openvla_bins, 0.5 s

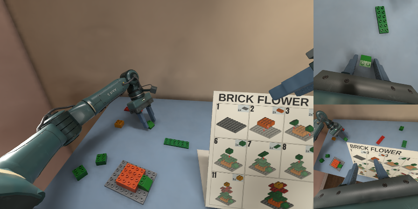R 242 -25 262, -16 39 91, 96 -14 23, 46. L -32 78 646, 38 89 25, -55 44 -71, 45. Base. Head 24 31. Camera 427, 0 -85 -52

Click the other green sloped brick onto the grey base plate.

128 128 128 128 128 128 107 128 128 128 128 128 128 0 128 128 128 128 128
